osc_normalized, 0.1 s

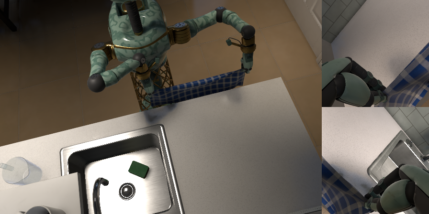R 250 -9 1035, -17 0 -99, 99 0 -17, 0, tips 12 33 105, 18 41 105, 4 41 105. L 249 443 1034, -17 0 -99, -99 0 17, 0, tips 12 -32 105, 19 -42 106, 5 -41 105. Camera 874 36 2182, -42 -1 -91, 21 97 -11

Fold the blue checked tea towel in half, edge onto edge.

[0.000, 0.000, 0.000, 0.000, 0.000, 0.000, 0.99, 0.000, 0.000, 0.000, 0.000, 0.000, 0.000, 0.000, 0.000, 0.000, 0.000, 0.000, 0.000, 0.000, 0.000, 0.000, 1.00, 0.000, 0.000, 0.000, 0.000, 0.000, 0.000, 0.000, 0.000, 0.000]
